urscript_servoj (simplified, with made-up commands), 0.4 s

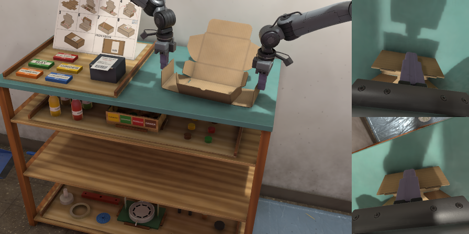R joints 2 52 -71 114 -35 -60 19, 132 -202 70, 0 0 -100, -100 2 0, 0. L joints 12 54 -82 114 -36 -56 25, 138 213 71, 0 0 -100, 100 -2 0, 0. Torso joints 753. Base. Camera -1331 -385 860, 78 29 -55, 36 -93 2
right: servoj([0.0329, 0.8994, -1.2340, 1.9868, -0.6054, -1.0400, 0.3401])
right: rq_move(255)
left: servoj([0.2165, 0.9341, -1.4294, 1.9848, -0.6234, -0.9847, 0.4340])
left: rq_move(255)
set_torso([0.753])
set_base([0.000, 0.000, 0.0000])

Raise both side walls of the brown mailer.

right: servoj([0.0501, 0.8512, -1.2961, 1.8673, -0.4749, -0.9890, 0.2391])
right: rq_move(254)
left: servoj([0.2149, 0.8793, -1.4730, 1.8643, -0.5049, -0.9395, 0.3384])
left: rq_move(254)
set_base([0.000, 0.000, -0.0001])
